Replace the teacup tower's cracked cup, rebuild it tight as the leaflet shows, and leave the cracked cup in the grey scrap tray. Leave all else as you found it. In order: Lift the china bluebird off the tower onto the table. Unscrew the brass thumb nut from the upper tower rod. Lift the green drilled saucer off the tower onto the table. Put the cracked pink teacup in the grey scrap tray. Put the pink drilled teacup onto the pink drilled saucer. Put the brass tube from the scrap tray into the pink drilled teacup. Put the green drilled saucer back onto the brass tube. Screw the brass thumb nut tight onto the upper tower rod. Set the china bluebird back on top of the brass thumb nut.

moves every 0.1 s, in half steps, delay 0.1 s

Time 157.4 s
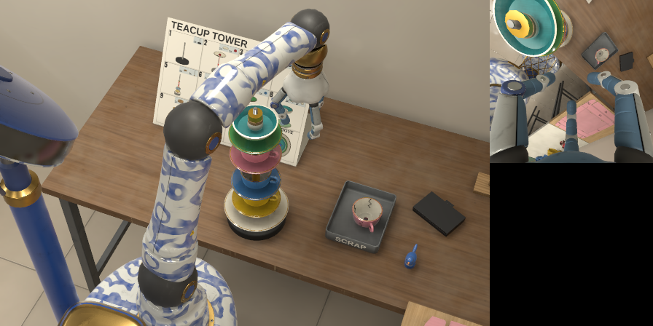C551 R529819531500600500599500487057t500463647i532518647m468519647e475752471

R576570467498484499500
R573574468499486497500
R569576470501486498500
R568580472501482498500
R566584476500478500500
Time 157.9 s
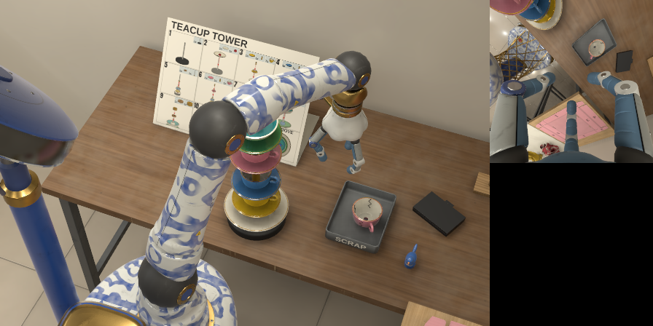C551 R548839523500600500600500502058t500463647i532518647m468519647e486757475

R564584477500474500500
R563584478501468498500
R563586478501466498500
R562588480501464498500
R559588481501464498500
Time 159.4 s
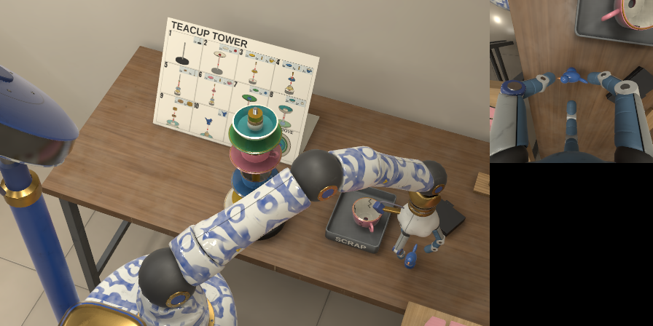C551 R590900510500600500571500570058t500463647i532518647m468519647e527796480

hold
hold
hold
hold
R500506500
R502516501500498500500
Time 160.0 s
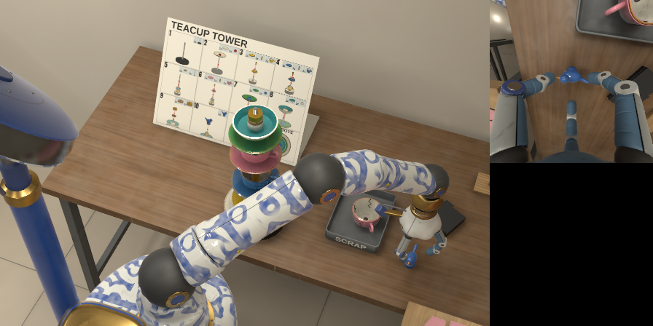C551 R591901510500600500571500570058t500463647i532518647m468519647e528797480

R502534501
R500548500
R500552500
R500550500
R500538500501498498500
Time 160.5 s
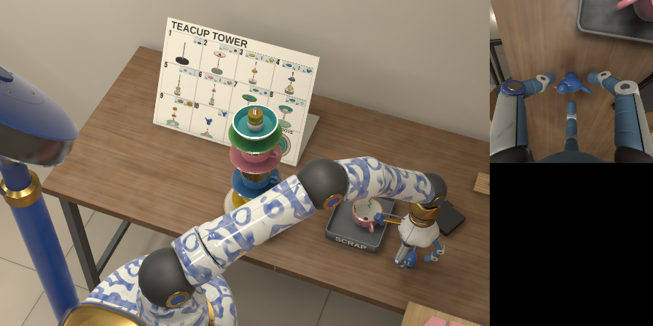C551 R591912510500600500570500571058t500463647i532518647m468519647e531805481

R500524500
R498512499
hold
hold
Rt500505500i496497500m504497500
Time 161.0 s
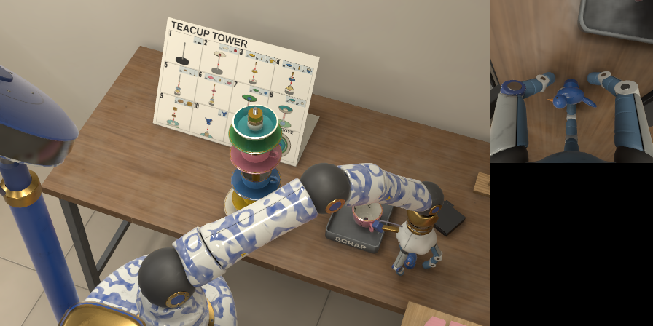C551 R591916510500600500570500572058t500463647i532519647m468519647e531807482

R500500500500498500500
R500500500500500500500t500505500i496497500m504497500
Rt500505500i496497500m504497500
Rt500505500i496498500m504498500
R500500500500498500500t500505500i496498500m504498500
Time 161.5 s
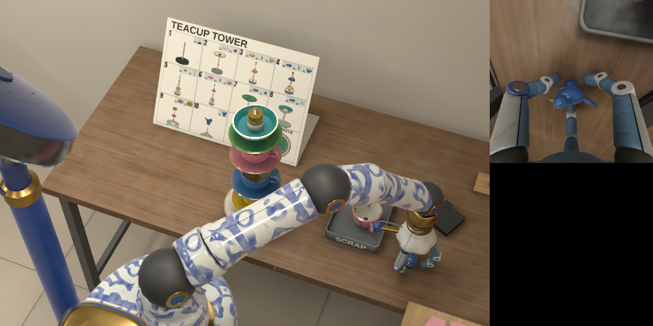C551 R591916510500600500570499572043t500471646i526515647m474515647e531807482

R500500500500500500500t500505500i496498500m504498500
Rt500505500i496498500m504498500
Rt500505500i496498500m504498500
Rt500505500i496498500m504498500
Rt500505500i496498500m504497500
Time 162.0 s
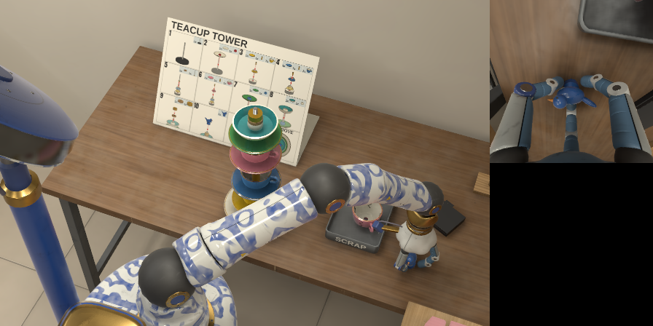C551 R591916510500600500570499572030t500479647i521512647m479512647e531807482

Rt500505500i496497500m504497500
Rt500505500i496497500m504497500
Rt500500499i496497500m502499500
Rt500502499i497499499m503498499
Rt500507497i492496496m508495496
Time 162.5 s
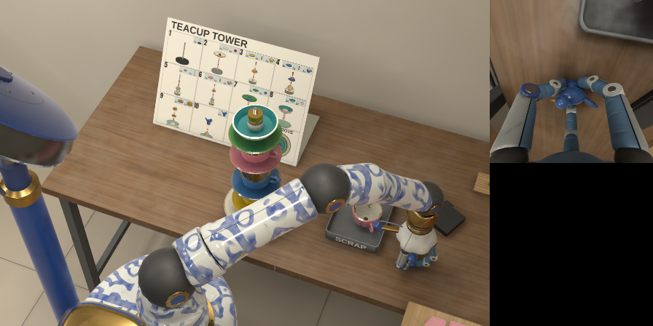C551 R591916510501600500570499572023t500482647i517510647m482510647e531807482

Rt500511495i488493493m513493493
Rt500511495i487492493m515492492
hold
hold
R500488500
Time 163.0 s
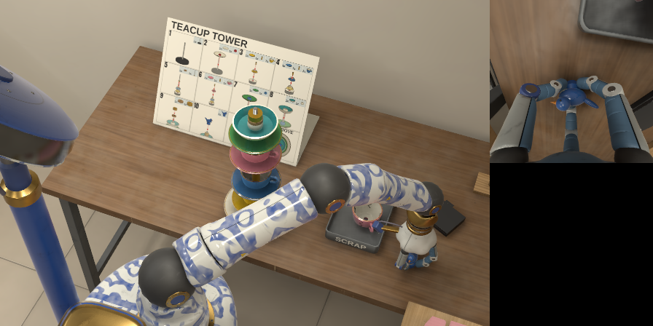C551 R591916510500600500570500572020t500484646i516509646m483510646e531807482

R500474500i487494494
R495450502500498500500
R487432504499494502500
R473414509499482502500
R457406514500470500500e466422483
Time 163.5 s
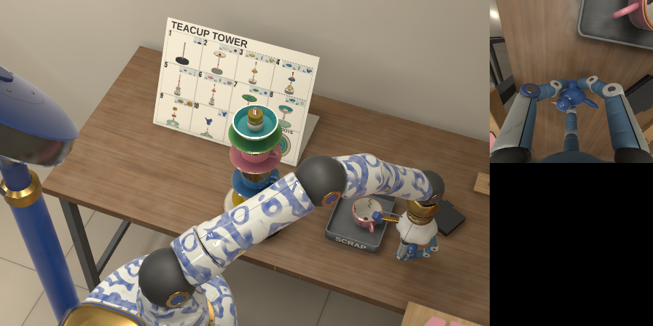C551 R588902511500600500565500576020t500485646i516509646m483510646e527796480

R445404519500462500500e458416481
R440406521499460502500
R436410523499460502500
R433414522499462502500
R431414521499462502500
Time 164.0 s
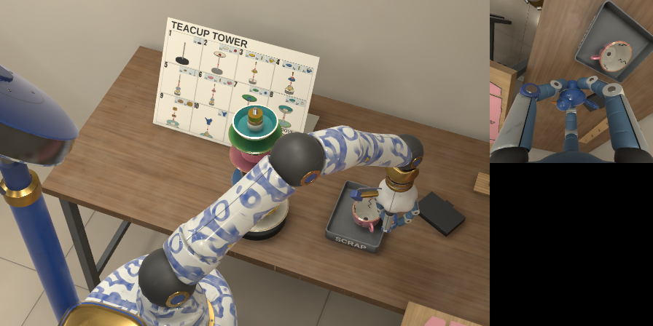C551 R573878516501600500536499593020t500485646i516509646m483510646e514775476

R430414522499462502500
R429416524499462502500
R428416526501462503500
R426416525501460503500
R426420525499460502500
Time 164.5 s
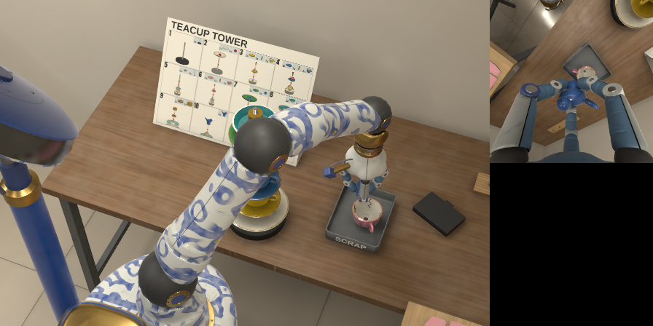C551 R554856522501600501502499600020t500485646i516509646m483510646e499761471

R428422526499462502500
R428422526499462502500
R428422526499462502500
R427424528499460502500
R427426528501462503500
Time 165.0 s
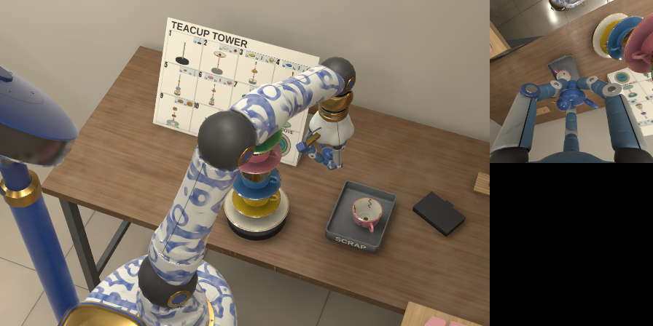C551 R535836529501600500467500594020t500485646i516509646m483510646e485754467

R427428528501462503500
R424430530499462502500
R424434535499462502500
R422438538499462502500
R422446538500464500500
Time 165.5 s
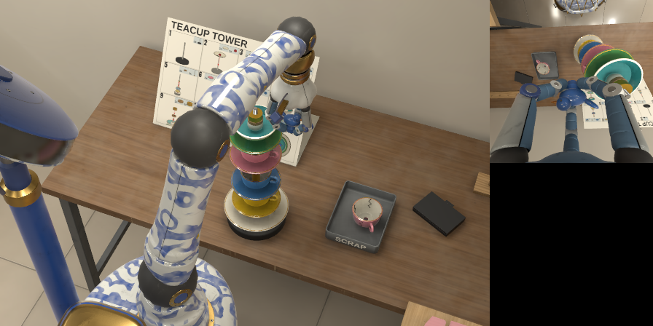C551 R514818537500600500437500577020t500485646i516509646m483510646e475751466

R428462539502470501500
R437478540501478503500
R455494531499486502500
R473502522
R488504510
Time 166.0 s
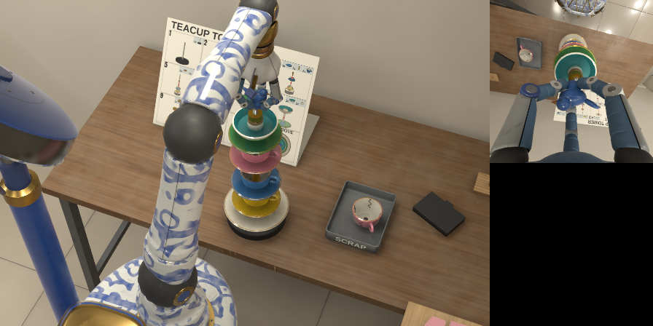C551 R500813545500600500424500565020t500485646i516509646m483510646e474751469

R498502504
R502500501502500501500
hold
hold
R500500500
R500504500501498503500
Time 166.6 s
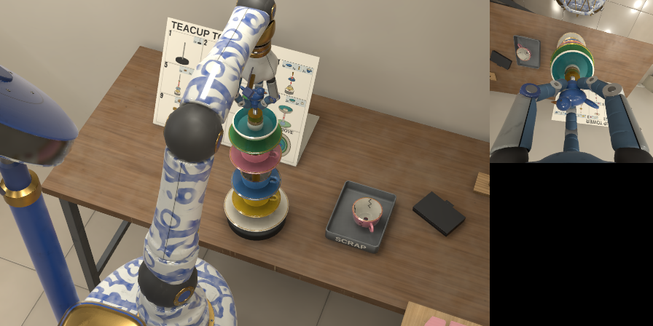C551 R500813546500600501424499565020t500485646i516509646m483510646e474751469

R499506497503498504500
R501510498503498504500
R499510497
R500512500
R500510500
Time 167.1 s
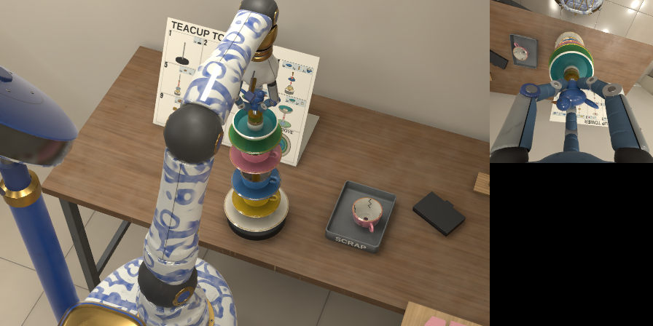C551 R500815546497600502423497564020t500485646i516509646m483510646e474751468

R500510500
R500508500
hold
Rt499508497i487493493
hold
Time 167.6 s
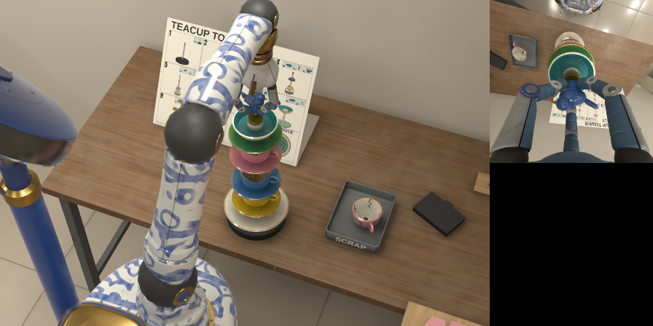C551 R500817546497600502423497564020t500485646i516509646m483510646e474751468

hold
Rt499516492i479489487m522488487
R500504500t499523486i471484479m531483478
R500508500t499524486i470483478m531482477
R500508500m532482477
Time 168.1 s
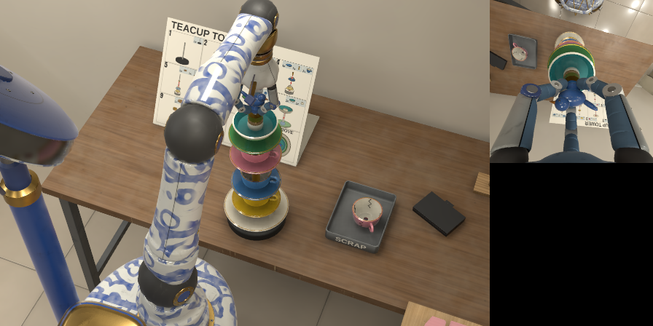C551 R500818546497600502423497564018t500486645i515509645m483509646e474751468

R500508500t499522487i472484479
R500508500
R500508500
R501508498
R500512500
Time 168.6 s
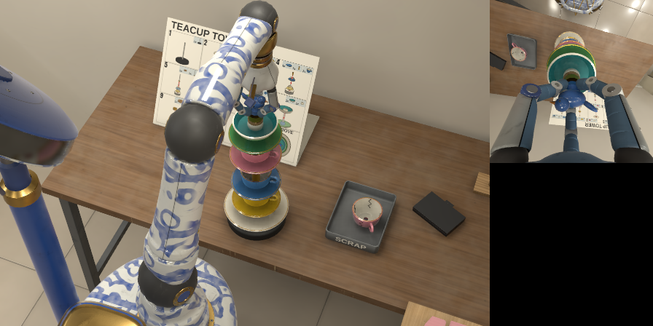C551 R500820546498600502423497564017t500486645i514509645m483509646e474751468

R500514500
R500514500
R500514500
hold
hold
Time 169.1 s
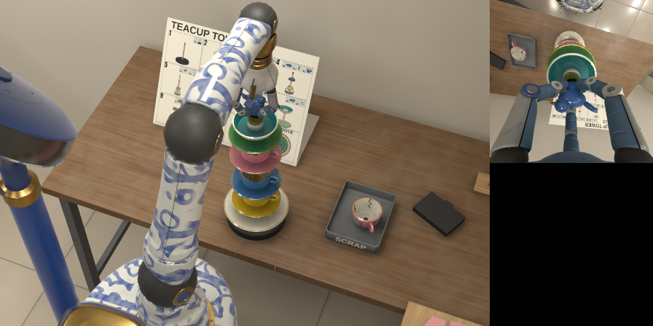C551 R499820546498600503423497564017t500486645i514508644m483509646e474751468

R500506500
R500500500
R501498498
R501496498
hold
hold
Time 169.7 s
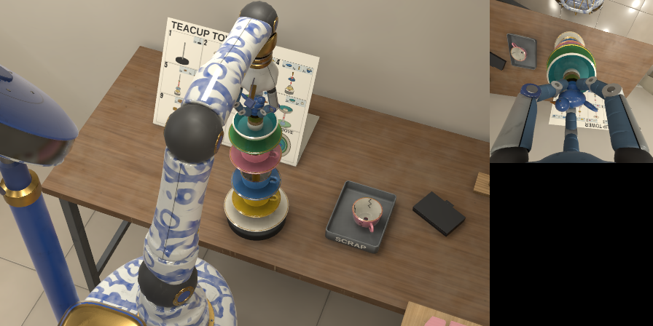C551 R500820546498600502423497564018t500486645i514509645m483509646e474751468

R501496498500498500500t499512494i485492491m518491490
Rt500500499i499500500m501500500
Rt500499500i501500500m499500500
Rt500499500i501500500m499500500
Rt500499499i501500499m499500499
Rt500498499i501500499m499501499
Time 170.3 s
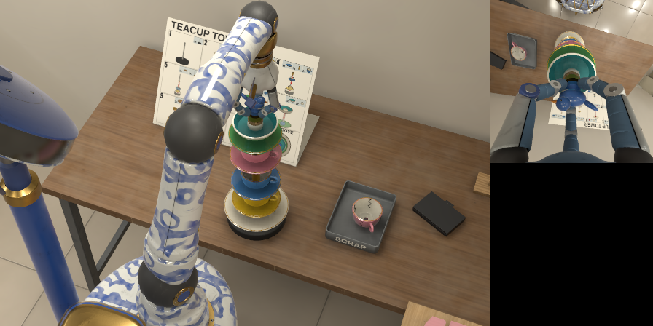C551 R500819546498600502422497563024t500483646i517511646m480511646e474751468

Rt500488500i508504500m493504500
R500500500500502500500t500483501i514507500m487508500
Rt500481501i517509501m485510500
Rt500482501i517510501m485510500
Rt500482501i516510501m485509501
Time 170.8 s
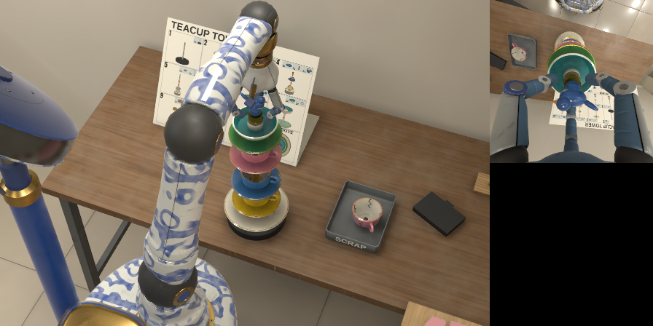C551 R500820546498600502423497564063t500461646i534520646m465520646e474751468

Rt500486500i512507500m489506500
hold
Rt500496500
R500494500
R498484499
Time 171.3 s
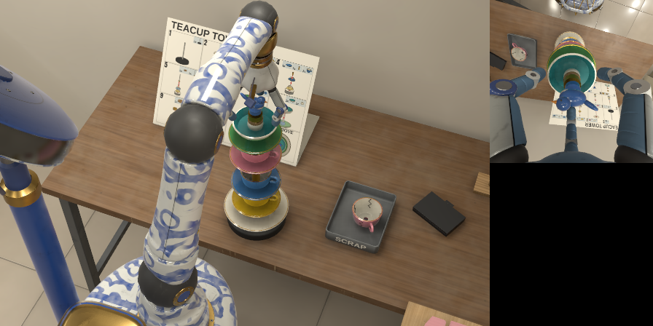C551 R500819546498600502423497564090t500447647i546526646m454526646e474751468

R498468499
R498450495
R495436488
R490426477498500499500
R484430465496500498500
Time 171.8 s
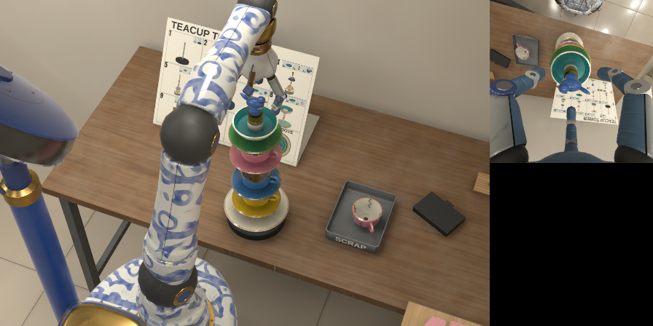C551 R498805543498600502423497564090t500447647i546526646m454526646e471750466

R478446455496500498500
R479466453496500498500
R483482462
R491492478498500499500
hold
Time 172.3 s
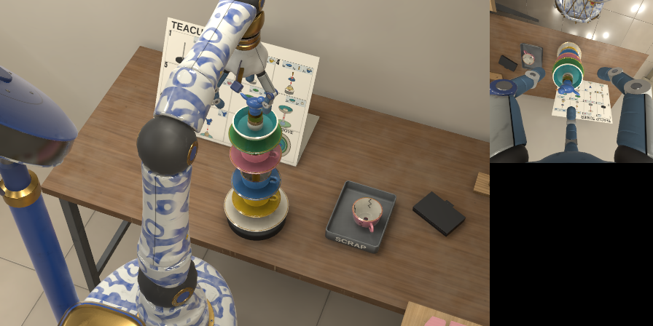C551 R494797533500600500423500564090t500447647i546526646m454526646e463748459

hold
hold
hold
hold
hold
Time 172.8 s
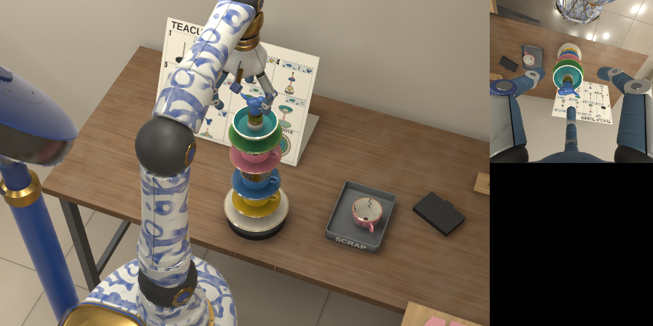C551 R494797533500600500423500564090t500447647i546526646m454526646e463748459

hold
hold
hold
hold
hold
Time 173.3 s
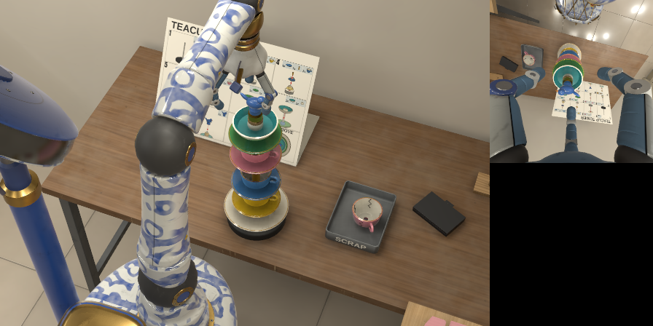C551 R494797533500600500423500564090t500447647i546526646m454526646e463748459

done
